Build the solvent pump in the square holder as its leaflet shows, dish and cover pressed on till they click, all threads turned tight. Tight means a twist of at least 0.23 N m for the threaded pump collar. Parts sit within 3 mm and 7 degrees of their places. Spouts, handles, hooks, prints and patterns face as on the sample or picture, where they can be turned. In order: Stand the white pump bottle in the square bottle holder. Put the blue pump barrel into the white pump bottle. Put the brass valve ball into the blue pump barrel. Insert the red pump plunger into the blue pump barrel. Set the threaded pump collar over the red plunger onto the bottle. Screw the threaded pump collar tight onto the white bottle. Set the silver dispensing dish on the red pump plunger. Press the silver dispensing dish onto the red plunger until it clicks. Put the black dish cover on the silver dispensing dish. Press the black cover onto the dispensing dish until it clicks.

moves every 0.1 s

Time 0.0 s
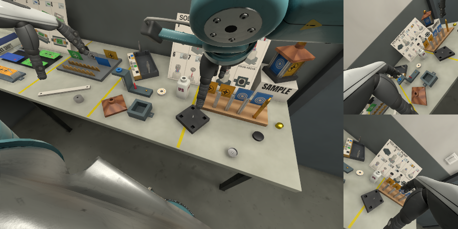C554 R523557308500600500549500587096t515488623i521606624m504606625e580508262 L434552326500600500451500413096t515512623i521394624m504394625e372525256

Lm500501500
L500500503t500494501i500506501m500506500
L499500508t500489501i500511501m500512500
L500506519t500489501i500512501m500512500
L502515531t500496500i500505500m499500500
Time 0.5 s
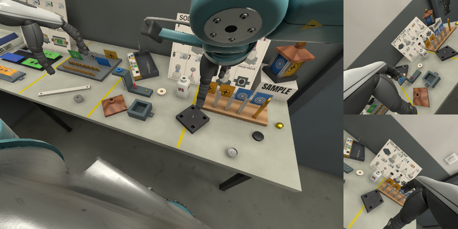C554 R523557308500600500549500587096t515488623i521606624m504606625e580508262 L434553332500600500451500413081t515501624i521406626m504405625e373524260

L510523538t500487501i500507501m500503500
L520528538t500497500i500502500m500503500
L530529533t500496500i500503500
L537529527i500498500m500501500
L543528521501498500500t500484500i500509500m500505500
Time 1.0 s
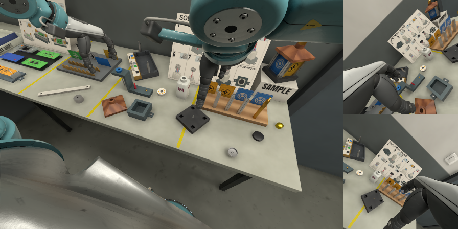C554 R523557308500600500549500587096t515488623i521606624m504606625e580508262 L448568349500600500451500413073t515496625i521409626m504407625e376527283

L547526516501497500500t500501500i500501500m500502500
L549524513501497500500t500491500i500506500m500504500
L549522511500496500500t500508499i500496499m500499500
L550521510500496500500
L551520510501496500500m500499500e541529541
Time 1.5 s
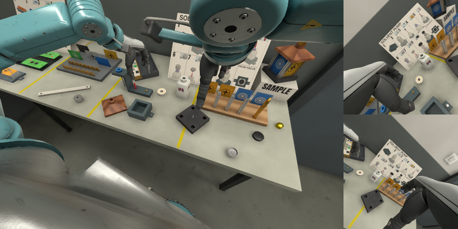C554 R523557308500600500549500587096t515488623i521606624m504606625e580508262 L474581356500600499457499409069t515494624i521411625m504409625e392543310

L551519509
L551517510501499500500
L551517511500499500500
L551516514
L548514517
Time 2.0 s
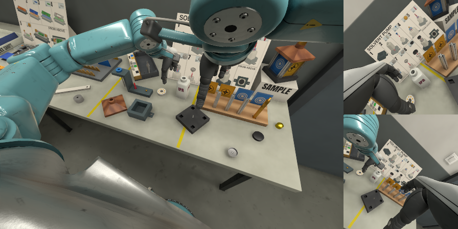C554 R523557308500600500549500587096t515488623i521606624m504606625e580508262 L501590362500600499460499408072t515496624i521410625m504409625e418555325

L543512520
L533509519
L521506515
L510503509
hold
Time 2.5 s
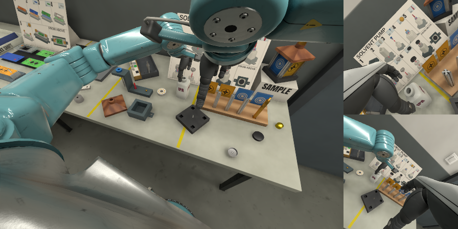C554 R523557308500600500549500587096t515488623i521606624m504606625e580508262 L514593369500600500460499408072t515496624i521410625m504409625e434559329

hold
hold
L501505500
L502512501500501499500
L501522501e498506498
L500529500e497508497
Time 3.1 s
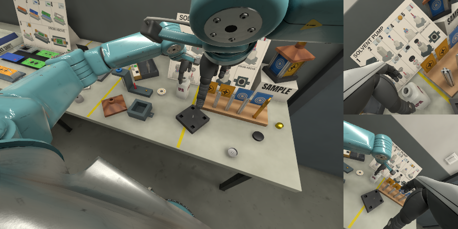C554 R523557308500600500549500587096t515488623i521606624m504606625e580508262 L515598370501600500459500409072t515496624i521410625m504409625e434561329

L500531500
L501527500t500495500i500504500m500503500
L500520500t500493500i500510500m500508500
L500512500i500511500m500512500
L500506500t500494500i500506500m500505500
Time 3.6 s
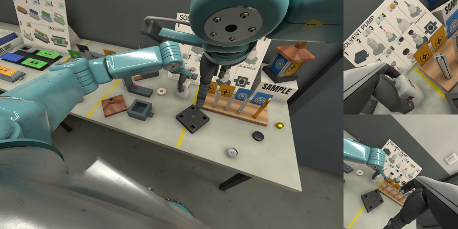C554 R523557308500600500549500587096t515488623i521606624m504606625e580508262 L515611370501600500459500409059t515491624i521418625m504416625e434565327

Lt500495500i500504500m500505500
Lt500496500m500503500
Lt500499500m500501500
Lt500494500i500504500m500502499
Lt501488499i500508499m500503499
Lt501486499i500509499m500504499
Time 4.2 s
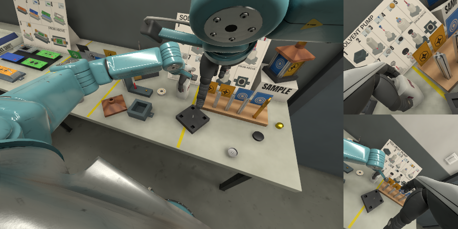C554 R523557308500600500549500587096t515488623i521606624m504606625e580508262 L515611370501600500459500409049t515486624i521422625m504421625e434566327

Lt501485498i500510499m500506499
hold
Lt501488498
R500499500 Lt500490499i499508499m500504500
R501494502 Lt500492499i499506499
R504488507 Lt500493500m500503500
R511487520 Lt500494500i500504500m500502500
R519490534 Lt500495500
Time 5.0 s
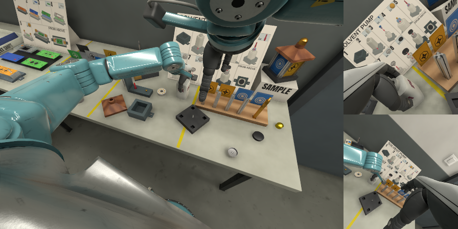C554 R525553312500600500549500587096t515488623i521606624m504606625e580507261 L515611370501600500459500409049t515487624i521423625m504422625e434566327

R524498543 Li500503500
R526507546
R526516545 Lm500501500
R524523543 Lt500495500
R520530536 Li500503500
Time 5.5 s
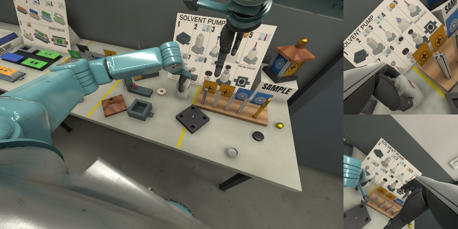C554 R538557335500600499549501587096t515488623i521606624m504606625e580514264 L515611370501600500459500409050t515487625i521422625m504422626e434566327

R515533527
R508526515 Lt500494499m500502499
R505515506
R512501501 Lt500495499
R524492498 Lt500494500
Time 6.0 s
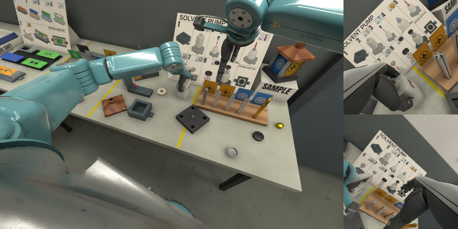C554 R544568342500600500549500587096t515488623i521606624m504606625e581520266 L515611370501600500459500409050t515487624i521422626m504422625e434566327

R538489495500501500500 Li500504500
R548491492500502500500 Lt500492500
R553493489500502500500 Li500505499
R554495487500502500500 Lt501493499i500504499
R554497485500502500500 Lt501495499
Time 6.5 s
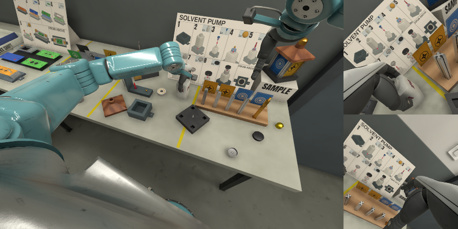C554 R569563338500600500552500586096t515488623i521606624m504606625e598519255 L515611370501600500459500409050t515486625i521422625m504422625e434566327

R553498483500503500500 L500500500i500503500
R552500481500503500500 Lt500493500i500504500
R551501479500503500500 Lt500491500i500505500
R550502476499503500500 Lt500491499i500506499m500503500
R549502475499503500500 Lt500492499
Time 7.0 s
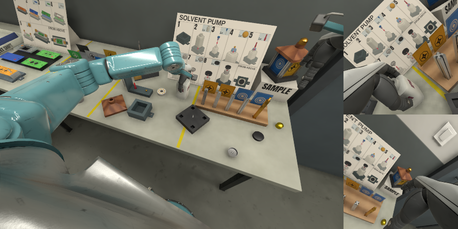C554 R597563327500600500556500583096t515488623i521606624m504606625e613521239 L515611370501600500459500409049t515486625i521422626m504421625e434566327

R548503473500503500500 Lt501494499i500505499m500503500
R547504471500503500500 Li500504500m500502500
R546505468 Lt501495500i500503500m500501500
R544506466499502500500 Lt500495500
R542507464500503500500
